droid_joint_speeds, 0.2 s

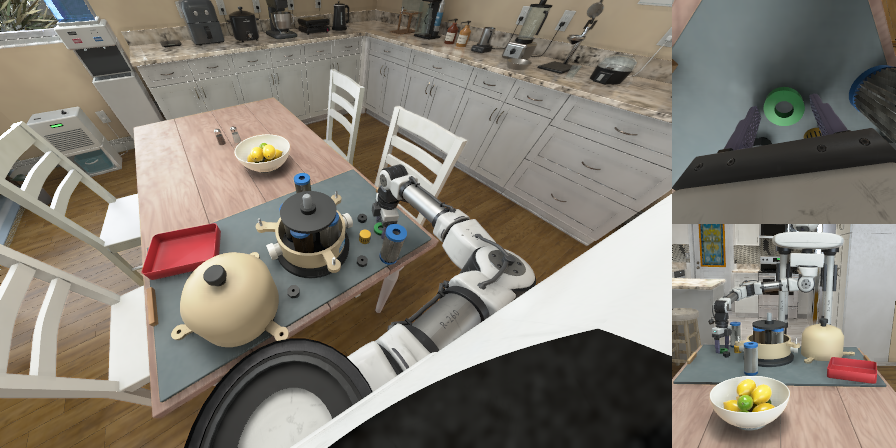R joints 89 84 -96 84 84 -83 -74, 633 -423 30, 1 -1 -100, -94 35 -1, 70. Torso joints 624. Base. Head -27 49. Camera 239 -35 653, 58 -30 -75, -45 -89 0

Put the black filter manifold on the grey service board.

[0.03, 0.11, 0.13, 0.09, 0.08, -0.14, 0.04, 0.37, 0.001, 0.000, 0.000, 0.00, 0.00, 0.00]
